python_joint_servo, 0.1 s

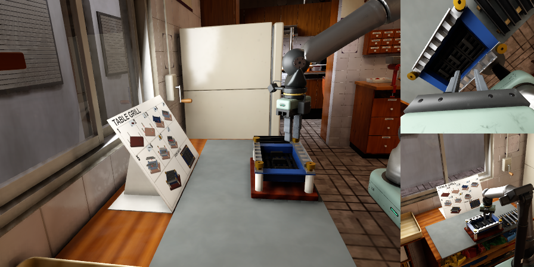R joints -9 3 -2 117 0 60 50, 425 45 154, -1 0 -100, -69 -72 0, 32. Torso joints 479. Base. Camera 568 865 410, 17 -94 -29, -98 -17 -5
arm.servo_j([-0.152, 0.058, -0.039, 2.044, 0.006, 1.046, 0.872])
arm.gripper.move(0.032)
torso.move(0.479)
base.move(0.000, 0.000, 0.000)

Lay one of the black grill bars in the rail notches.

arm.servo_j([-0.068, 0.088, -0.086, 2.026, 0.005, 1.032, 0.481])
